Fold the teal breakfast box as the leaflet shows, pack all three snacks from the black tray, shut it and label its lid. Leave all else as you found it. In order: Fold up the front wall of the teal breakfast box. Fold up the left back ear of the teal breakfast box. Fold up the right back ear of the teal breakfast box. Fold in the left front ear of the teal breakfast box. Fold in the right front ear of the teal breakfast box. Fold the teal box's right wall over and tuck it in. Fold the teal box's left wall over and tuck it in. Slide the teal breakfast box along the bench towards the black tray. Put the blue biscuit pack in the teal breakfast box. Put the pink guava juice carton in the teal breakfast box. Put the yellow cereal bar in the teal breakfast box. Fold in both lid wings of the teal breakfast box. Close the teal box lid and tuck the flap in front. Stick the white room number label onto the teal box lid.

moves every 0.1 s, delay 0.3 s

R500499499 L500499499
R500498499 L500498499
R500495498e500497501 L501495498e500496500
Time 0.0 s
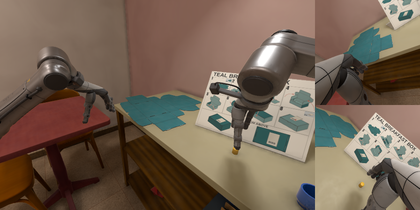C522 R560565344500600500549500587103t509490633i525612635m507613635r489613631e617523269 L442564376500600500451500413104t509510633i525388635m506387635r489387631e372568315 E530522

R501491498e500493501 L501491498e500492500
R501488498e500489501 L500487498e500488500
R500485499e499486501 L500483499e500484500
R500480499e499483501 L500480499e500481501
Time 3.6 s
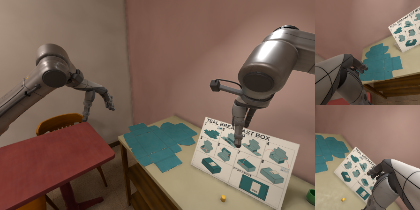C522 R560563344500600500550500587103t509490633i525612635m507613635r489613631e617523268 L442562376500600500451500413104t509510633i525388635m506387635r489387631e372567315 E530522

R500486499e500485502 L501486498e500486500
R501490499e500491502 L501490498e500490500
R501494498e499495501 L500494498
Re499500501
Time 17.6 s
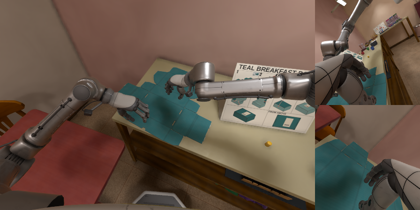C552 R521642373504600507423499564045t514520634i525581635m506582635r489582631e613566311 L479635330536593492408537515045t514480634i525419636m506419635r489418631e382618277 E504552

R499528501e491521498 L521528491
R500519499 L519530493
R499514498 L518531494500500500500
R501512498 L513522496
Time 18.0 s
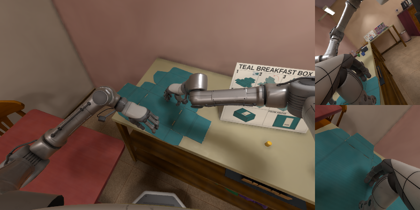C552 R520660376504600505423500564045t514520634i525581635m506582635r489582631e607576311 L489646325537592488414539531045t514480634i525419636m506419635r489418631e390623279 E504552

R501513498i500502501 L505510499
Rt500501501i501502501
Ri501503501
Rt500503501i501504501
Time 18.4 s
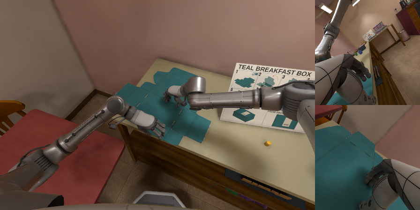C552 R520662377504600506423499564045t513519634i524580635m506582635r489582631e605579313 L496658324537592488414539532045t514480634i525419636m506419635r489418631e397628279 E504552

R502513497i501505501
hold
Ri501505501 L500498501
Rt500503500i501506501
hold
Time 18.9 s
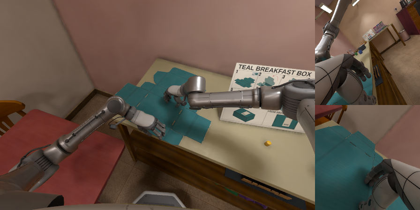C552 R520662377504600506423499564045t513519634i524579635m506582635r489582631e605579313 L496658324537592488414539532045t514480634i525419636m506419635r489418631e397629279 E504552

hold
Ri501507502 L501506502
Rt501503500 L502512503
Ri502507502 L504509506
Ri502508501 L505502508
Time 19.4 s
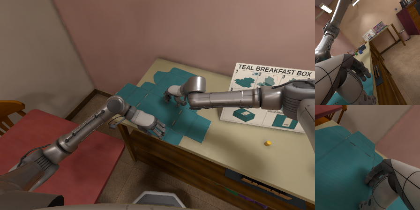C552 R520662377504600506423499564045t513519634i524580635m506582635r489582631e605579313 L495657324537592488414539532045t514480634i525419636m506419635r489418631e397628279 E504552

Rt501504500i502509501 L503492506502500498500
R501513498 L503482506506500496500
Ri502509501 L503474508510501494500
L505473510512501493500
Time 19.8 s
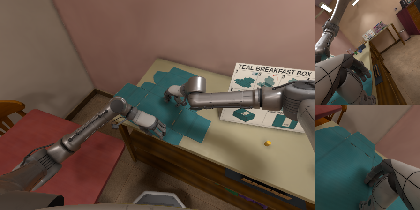C552 R520662378503600506423498564045t513519634i525580636m506582635r489582631e605579313 L497661326537592488413539531045t514480634i525419636m506419635r489418631e399629280 E504552

L509473515512501493500
Rt500501500 L514476521511501493500
L519482528508501495500t500499501
L522490532503500497500
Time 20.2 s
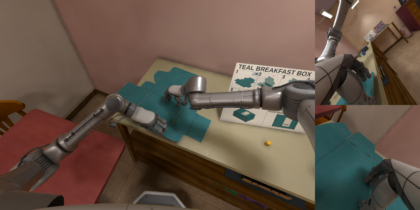C552 R521662378503600507423498564044t514521634i525582636m506582635r489582631e606579313 L498652328543590498416541535046t513481634i525419636m506419635r489418631e397628280 E504552

Ri502506500 L522501534498493493500
Rt500500501 L521510533494487490500
Ri502505500 L519518527494490497500t499508502
Rt500499501 L518521522496496506500t498513502
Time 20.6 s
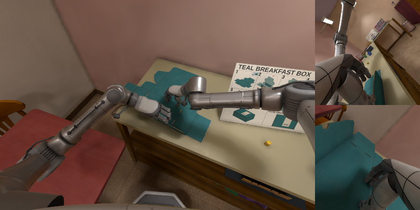C552 R521662378503600507423498564044t514521634i525583636m506582635r489582631e606580313 L504642339548587508418542539041t514476633i525419636m506419635r489418631e402627288 E504552

L514515518498499510500t498509501
Rt500498500i502503501 L510514512498500511500t499509501e517493518
L506512506498500510500
Rt500497500i501502501 L503511503498500507500t499508500
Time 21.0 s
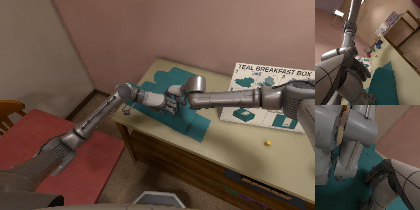C552 R520662378504600506423499564044t514522634i525584635m506582635r489582631e605579313 L511647351549587508415546525041t514476634i525419636m506419635r489418631e410628291 E504552

L501511502499500503500t499509500
Ri501502501 L500507501
Rt499497501 L497496495t498509501
Ri501502501 L493485489
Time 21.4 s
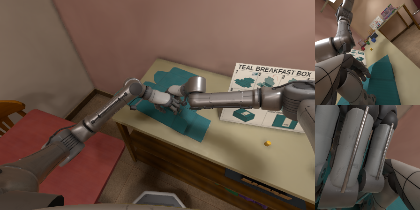C552 R520662378503600507423498564045t514521634i525583635m506582635r489582631e605580313 L514651354536593506409534523043t514478634i525419636m506419635r489418631e415625298 E504552

L488482481t499508501
L484483475t499503500
R501513495 L483485472t500501500
R501509495t499496500i501504500m500502500r500502500 L483484478499500501500t500498500
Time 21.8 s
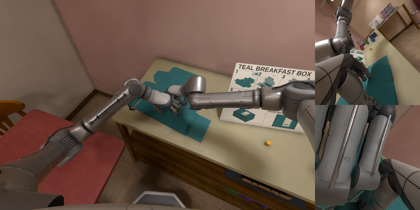C552 R520662378503600507423498564045t514520634i525582636m506582635r489582631e605579312 L512649351535593506408533523049t513484635i525419636m506419635r489418631e413625296 E504552

R501490495t499494500i502505500 L479480502499496507500t501496499
R501470496i502504500r500502500 L475478523498490512500t500498499i500503500m500502500r500502500
R500470499t500498500i500500499 L478486520497478509500t501496499i500506499m500505500r500505500e494496502
Rt500502500i499498500 L483497505496468503500t501493500i500506500m500508500r500508500e499518473
